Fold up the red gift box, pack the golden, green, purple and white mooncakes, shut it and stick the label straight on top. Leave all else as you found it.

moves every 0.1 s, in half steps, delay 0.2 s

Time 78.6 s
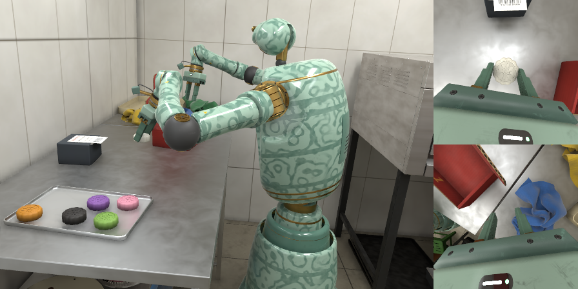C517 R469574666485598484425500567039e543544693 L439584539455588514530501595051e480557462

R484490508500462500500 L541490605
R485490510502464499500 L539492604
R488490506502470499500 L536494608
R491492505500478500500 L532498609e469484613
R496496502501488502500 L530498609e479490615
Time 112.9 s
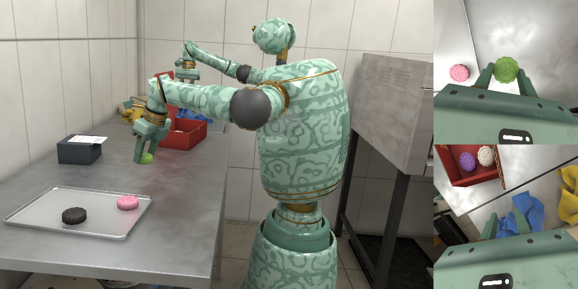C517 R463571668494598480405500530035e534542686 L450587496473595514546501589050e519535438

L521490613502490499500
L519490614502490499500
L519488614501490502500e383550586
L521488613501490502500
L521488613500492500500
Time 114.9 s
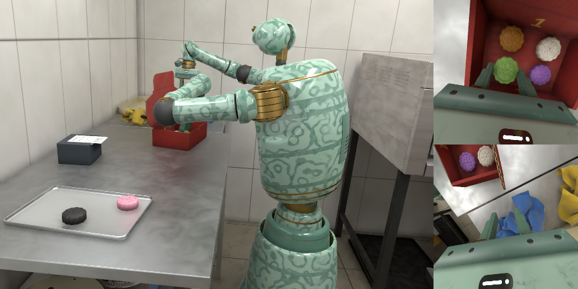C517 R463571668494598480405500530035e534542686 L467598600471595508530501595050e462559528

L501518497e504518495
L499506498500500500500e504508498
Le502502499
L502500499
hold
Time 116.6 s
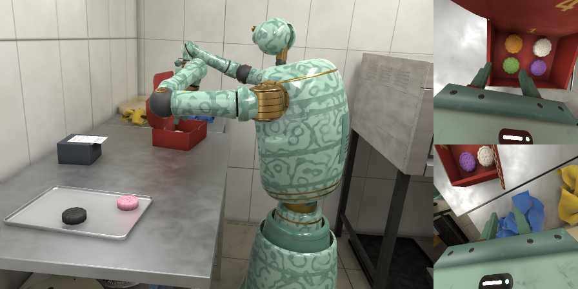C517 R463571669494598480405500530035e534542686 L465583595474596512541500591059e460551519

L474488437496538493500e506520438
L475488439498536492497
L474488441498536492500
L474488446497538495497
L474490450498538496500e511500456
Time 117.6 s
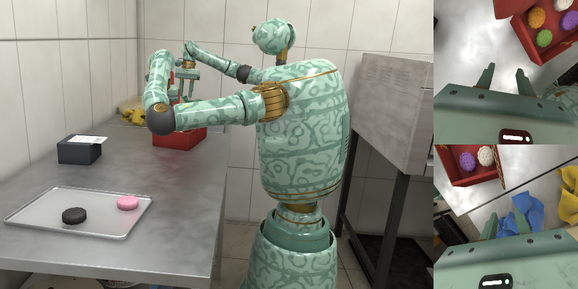C517 R463571669494598480405500530035e534542686 L451576565497598519590494544046e464557490

L470494473509536500500e507508483
L469500489516534501497
L468504503522530502500
L468508512524528503500
L466508518527528504500
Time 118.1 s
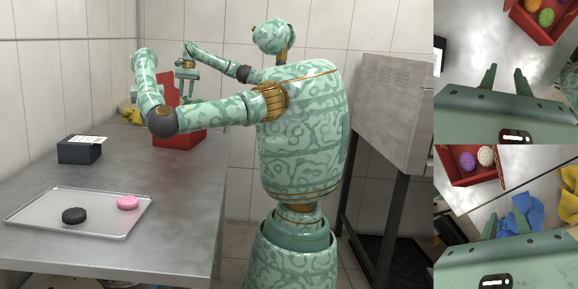C517 R463571669494598480405500530035e534542686 L442575556507596525599491508038e466558485

L466508518530526505500
L466506518530526505500
L470506516527524504497
L475504513522520502500e501530531
L482504509515514503500
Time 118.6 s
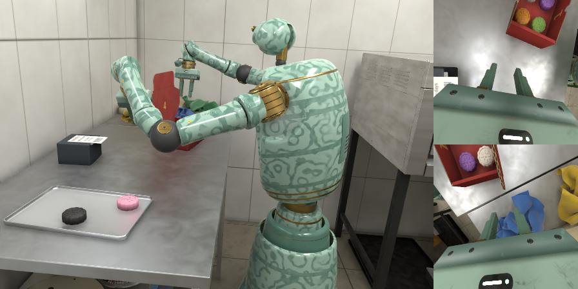C517 R463571669494598480405500530035e534542686 L433577560513588546598495481038e467569490

L492502506508508503500
hold
L502498499
hold
hold
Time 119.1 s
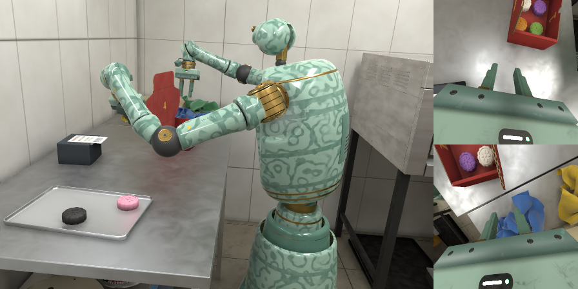C517 R463571669494598480405500530035e534542686 L429578562518582554595500469035e467574495

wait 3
L502498499
hold
hold
R502492499 L504492498e501486488
R504478498e504474495 L504480498e503456471
R504460498e509454491 L503462496501500502500e507426465
R505446497501500502500e509442486 L503448496e509414470
R504444500e507440483 L504442498e510416481
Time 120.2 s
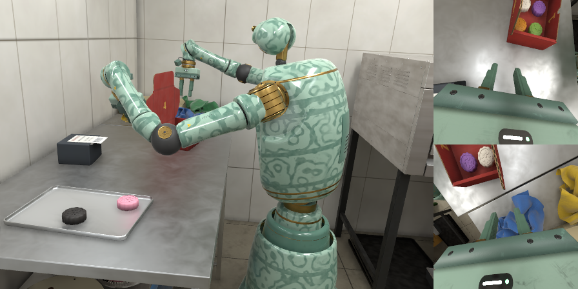C517 R463570669494598480405500530035e534540686 L429577562518582554595500470035e467570492

R502450499e504446482 L502450499500498500500e511428490
R500456500e501450481 L500454500e511438494
R500458500e501454481 L499458498e509442500
R500460500e501456481 L500458500e510444502
R500462500e499458480 L500462500e510446502
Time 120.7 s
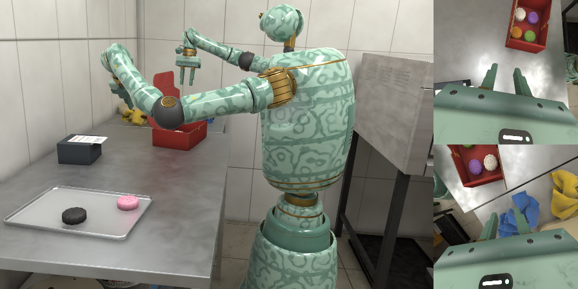C517 R464556668494598480405500530035e536525682 L430563562517582555595500470035e469549488

R498470501500500500500e499462480 L500470500e511450503
L500486500e507466501
R500498500 L500498500499500498500
hold
L498498501
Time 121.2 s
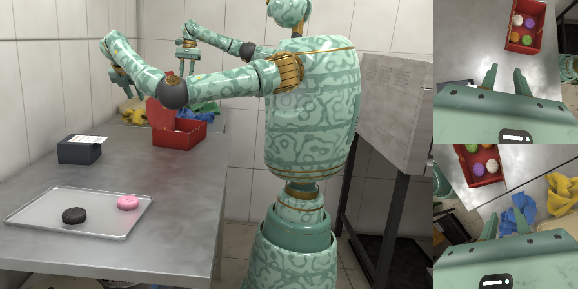C517 R463547668494598480405500530035e536515677 L430555562517582555595500470035e472536488

R502494499500500500500
L504496498501500502500
R500504491 L506504508
R495514478 L509512522500498500497
R489528458 L517524541502496499497
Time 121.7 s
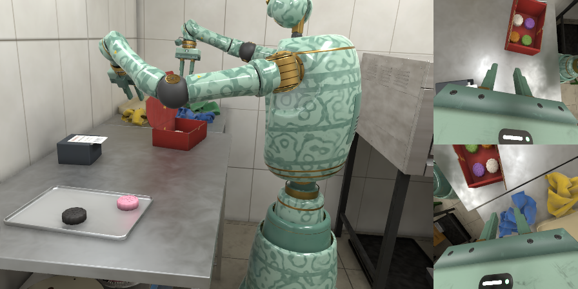C517 R463548669494598480405500530035e535515677 L429555562518582554595499470035e472536488

R485538445500500500494 L521534557503496501500
R484550439 L524542567501496502500
R484556439 L524544571500498500496
R487550450 L518536561
R489536463500500500500 L513524543
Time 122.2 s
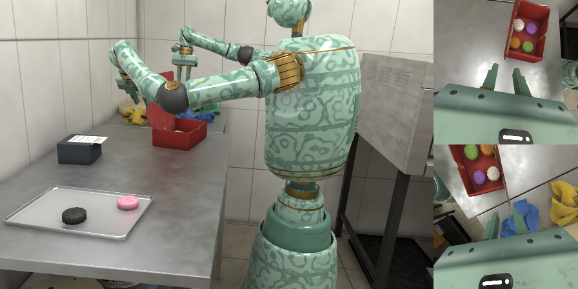C517 R460556658494598480405500530029e533520674 L433563573516582555596500473032e472542493

R495518478 L508514523
hold
hold
hold
L502498499
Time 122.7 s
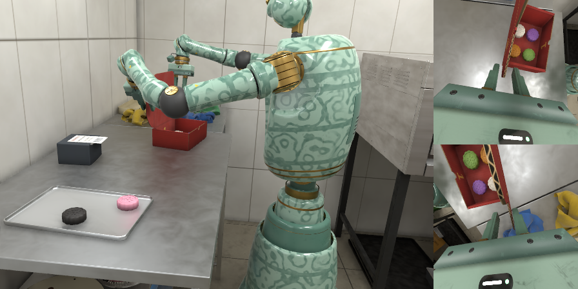C517 R458565649495598480405501530029e530525671 L436569583516582555596500473028e472545499

R500498500
R500498500500500500483 L502498499500500500484
hold
R500498500
R500498500500500500488 L500498500500500500488
hold
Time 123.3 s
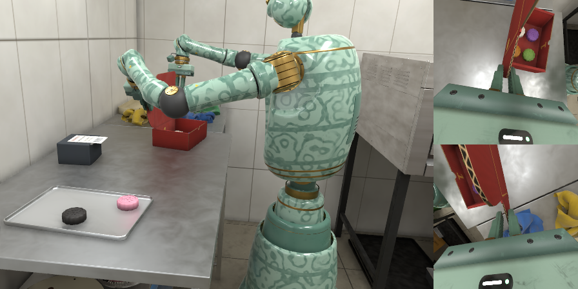C517 R457565649494598480405501530012e530525671 L436569583516582556596500473012e472545499

R504500498499504498500 L502498499500494500500
R507500496499518498500 L510498497500482500500
R511500494500532500500 L514498497500470500500
R512500494500538500500 L517500498500464500500
R511500494499538498500 L518500500500462500500
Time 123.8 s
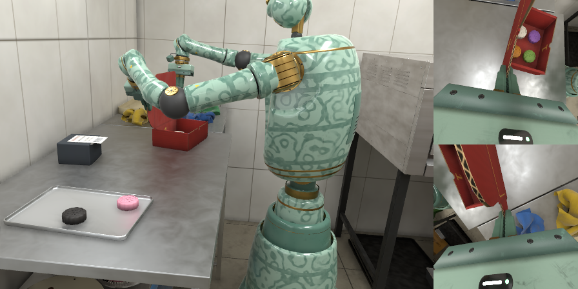C517 R457565649494598480406501535002e531525672 L436569583513582556598500478002e472546497

R510500493499538498500 L518500500500464500500
R510500493499538498500 L516500501500464500500
R510500493501538497500 L515500503499462498500
R509500491501538497500 L515500503499464498500
R509500491501538497500 L516500505499464498500
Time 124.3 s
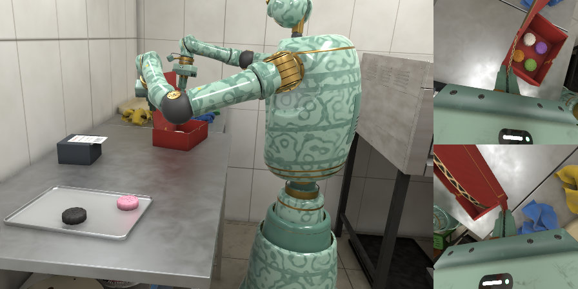C517 R460565648487598484424500565002e535525677 L440569583493581558599500512002e475547489

R509502491501538497500 L516502505499464498500
R506502490501538497500 L515502508499464498500
R506502490501538497500 L515502508497464499500
R505502488501538497500 L514502509497464499500
R505502488502538499500 L514502509499466498500
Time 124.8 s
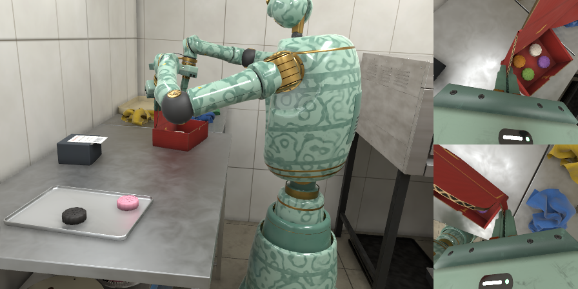C517 R462565646482598489450500587002e537522679 L444569584474581552589500545002e475546488

R507502487500538500500 L514504510500464500500
R507504487501536502500 L514504510499464503500
R509504486502536504500 L515506512499464503500
R509506486500536504500 L515508512502466504500
R508506485501536506500 L517508511503466505500
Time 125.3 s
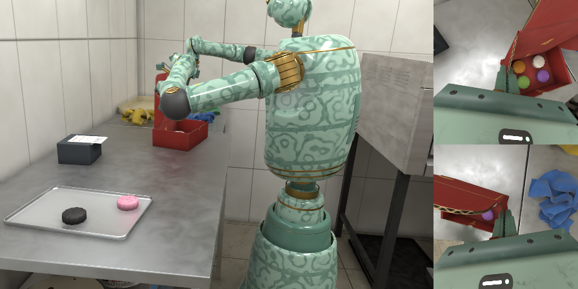C517 R463565643478597497483500599002e538519680 L448569586457580541569501573002e473545494

R510508486501534511500 L517510511505466509500
R512510485502532512500 L517512511506468511500
R515512485502530517500 L519514510507472514500
R518514486502526521500 L520518508508476520500
R522518486504522525500 L522522507510480524500
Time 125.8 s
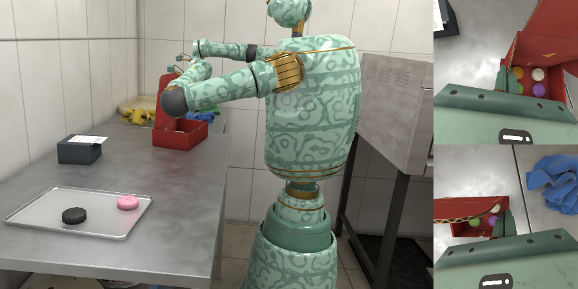C517 R466566640469595506515498599002e540517681 L452570588439574527542501591002e471546504

R524520490506514529500 L520524503511488526500
R526524489507508530500 L521526501511494530500
R527526491509504531500 L520528499508498532500
R525526492509500529500 L519528497507500530500
R520526492509498527500 L516526496506502529500
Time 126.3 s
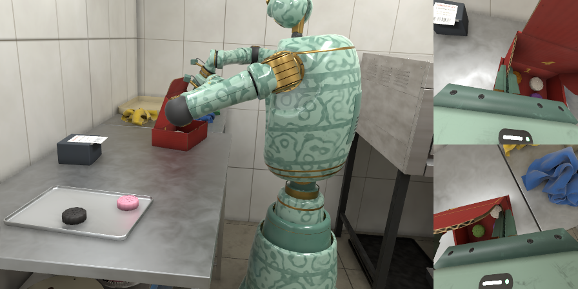C517 R471570637446583518532501595002e544520685 L457575589419553523526497597002e474555509

R516522492507498521500 L512522498504502525500
R509514495504498512500 L506514499
R503506496
L501502502497500499500
hold
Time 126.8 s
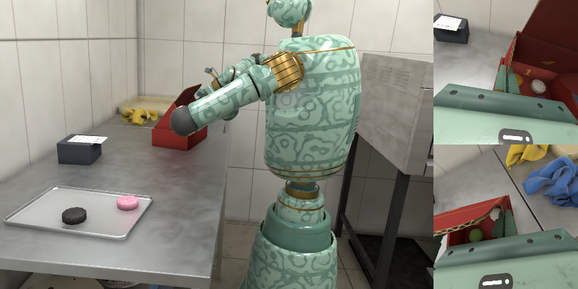C517 R476575635429566523533502594002e547528687 L460580588409531526527497596002e478561509

hold
R501502497499498498518
hold
R500500500501500497500
hold
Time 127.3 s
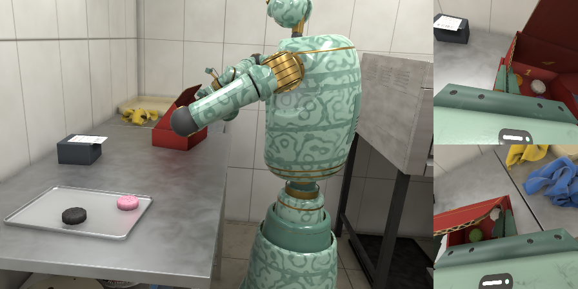C517 R476575635429566523532502595013e547528687 L460580588409531526526496596002e478562509

R509490495500500496500
R541466483498500488500
R564448480499496480509
R558448503506490477500
R538460530509482475515
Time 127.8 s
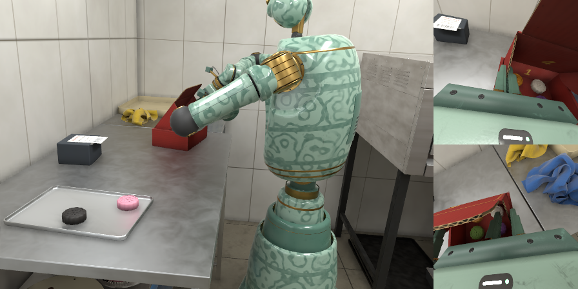C517 R479572633432570522532501595020e547526686 L460580588409531526527497596002e478562509

R526464541510476472500
R518462534511472474506
R503460519510472477500
R493462508510470477505
R487462505510470477500
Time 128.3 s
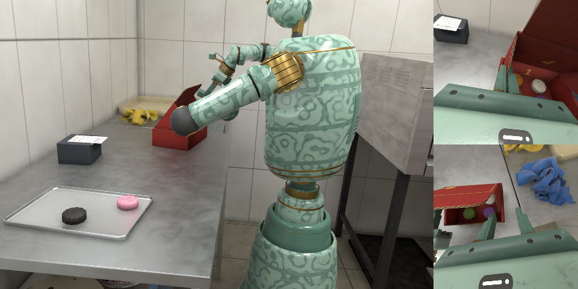C517 R489561639445582518515489598043e556515692 L460580588409531526527497596002e478561509

R488462504509470479505
R488460504509468479500
R489462506509468479505
R488462506509470479500
R488466502509470479505
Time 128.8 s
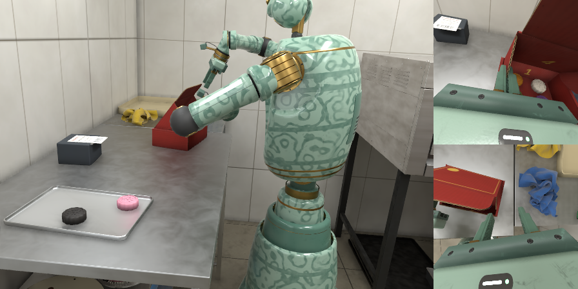C517 R487551640458590512484480597053e555508690 L460580588409531526527497596002e478561509

R483474493508468480500
R476484485506466481504
R469496476505464484500
R467504467502464486504
R465508464502464486500
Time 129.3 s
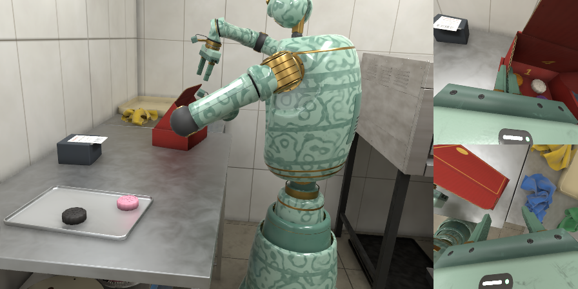C517 R483544640473596508454480586067e548503685 L460580588409531526527497596002e478561509

R466508466502466486504
R467508463502466486500
R465506464500464487505
R466506466500464487500
R466508466502464486504
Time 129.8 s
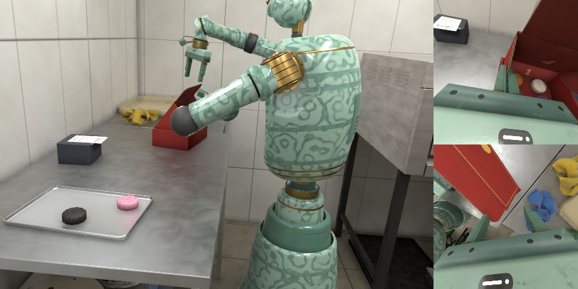C517 R474545632484599503429486569075e536505675 L460580588409531526527497596002e478561509

R466508466502466487500
R474510468501468488500
R496518471500476491500
R517528476502484495500
R530532480501492497500
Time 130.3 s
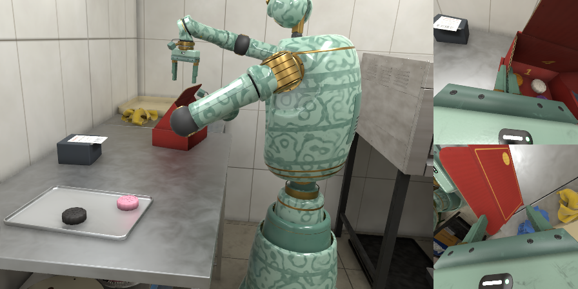C517 R465548622498600500408498539084e525508661 L460580588409531526527497596002e478561509

R535534484
R530540489
R525544492500500500495 L499500498
R518546495e505538513
R511546499501502502491
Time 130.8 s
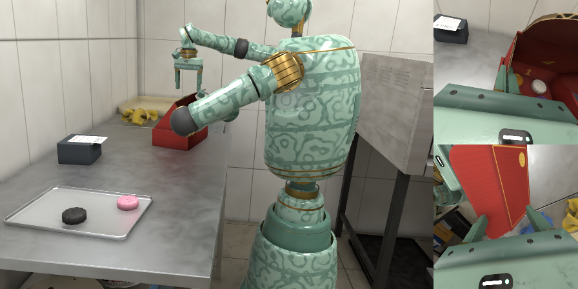C517 R471556617500600500405500532083e525512663 L460580588409530527527497596002e478561509

R504544500
R499540503503500505491
R495534503503500510500
R489528506505500513491
R489522506505500513500
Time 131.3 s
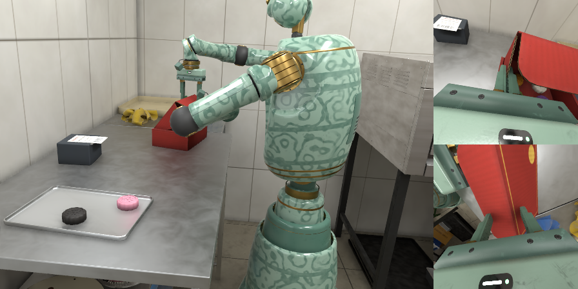C517 R473566616499600501405499532059e526520665 L460580588409531526527497596002e478561509

R489522506505500513490
R491516505505502518500
R495512503505502518490
R495510503507500519500
R495508503507500517500
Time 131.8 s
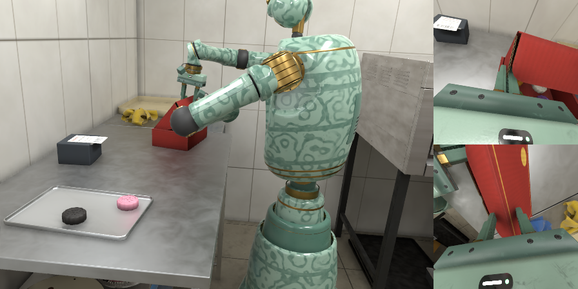C517 R471569617487599504406486531043e527524667 L460581588408530527527497596002e478561509

R496508502504502512500
hold
hold
R498508501500502500495
L501498502501498497514
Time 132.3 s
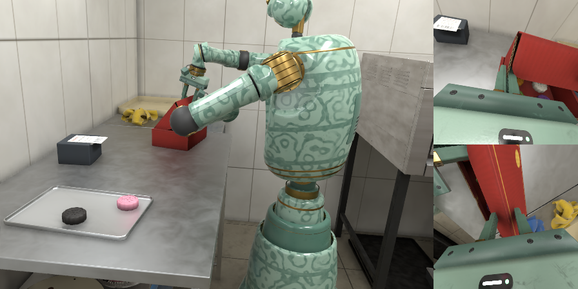C517 R470569617474596509409473530037e528525669 L460580588409531527527498596002e478561508

hold
R501508497
hold
L517498498500504500500e500502500
R502508495497500499496 L550502483498510501500e510516488
